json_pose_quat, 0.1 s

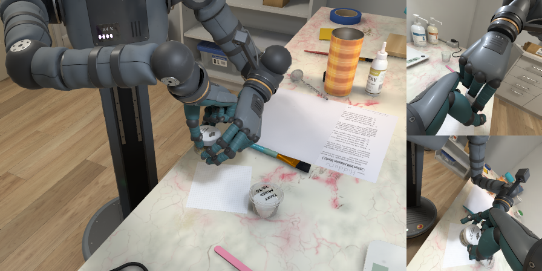R 397 112 129, -1 0 -100, -65 76 1, 28, tips 8 17 124, 19 76 125, 6 45 63, -10 43 56, -22 42 51. L 399 112 108, -9 -80 -60, -99 11 0, 72, tips 15 -3 124, 23 -90 125, 6 -90 125, -10 -41 65, -21 -39 59. Camera 1021 -64 594, -78 21 -59, 28 96 -2
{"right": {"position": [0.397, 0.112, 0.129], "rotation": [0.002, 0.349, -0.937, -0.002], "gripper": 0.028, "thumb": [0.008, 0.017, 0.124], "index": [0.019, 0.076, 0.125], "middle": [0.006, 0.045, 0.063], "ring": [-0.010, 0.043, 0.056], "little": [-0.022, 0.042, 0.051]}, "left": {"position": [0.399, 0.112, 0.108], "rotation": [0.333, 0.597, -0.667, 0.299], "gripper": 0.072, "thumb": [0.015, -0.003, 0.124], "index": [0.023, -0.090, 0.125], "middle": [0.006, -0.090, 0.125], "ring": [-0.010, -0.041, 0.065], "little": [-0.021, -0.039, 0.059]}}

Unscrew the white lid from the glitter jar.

{"right": {"gripper": 0.014, "thumb": [0.018, 0.060, 0.109], "index": [0.020, 0.036, 0.110], "middle": [0.006, 0.045, 0.062], "ring": [-0.011, 0.043, 0.056], "little": [-0.021, 0.042, 0.052]}, "left": {"rotation": [0.332, 0.597, -0.667, 0.298], "gripper": 0.071, "ring": [-0.010, -0.041, 0.066]}}
